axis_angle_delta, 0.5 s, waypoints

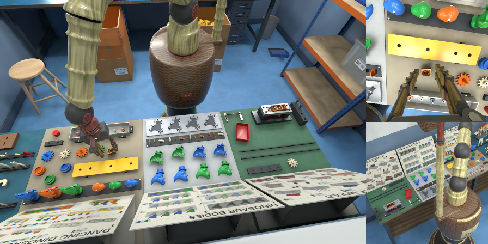R 480 -402 54, -1 0 -100, 17 -99 -1, 48. Base. Camera 877 -134 800, -56 10 -83, 14 99 2

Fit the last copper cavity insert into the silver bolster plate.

position: -0.5 0.2 -2.7; rotation: 0.51 -0.49 -0.71 0.7
base: 0.0 0.0 0.0
